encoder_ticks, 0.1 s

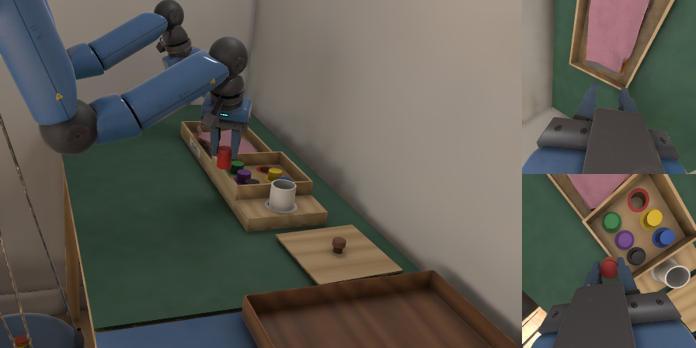R joints -13 14 103 14 -105 -46, 521 -63 108, 13 27 -95, 90 -44 0, 31. L joints 15 10 108 5 -99 -93, 543 317 112, 35 0 -94, -92 -18 -34, 40. Torso joints 657. Base. Camera 156 -1178 563, 35 85 -39, 94 -33 11
1903,2204,3225,2207,848,1528,31,2215,2166,3278,2104,925,992,40,657,0,0,2048

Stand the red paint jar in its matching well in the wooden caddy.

1892,2260,3145,2207,873,1510,27,2215,2166,3278,2104,925,992,40,657,0,0,2048
